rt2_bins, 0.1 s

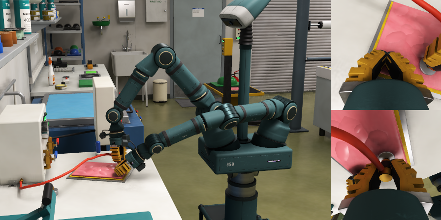R 107 -616 57, 12 7 -99, -81 58 -5, 16. L 203 -631 34, -15 -78 -61, -98 19 0, 0. Camera 1964 -778 717, -95 19 -23, 20 98 0

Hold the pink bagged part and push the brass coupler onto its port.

0 128 128 126 127 129 128 91 128 128 128 128 128 128 255
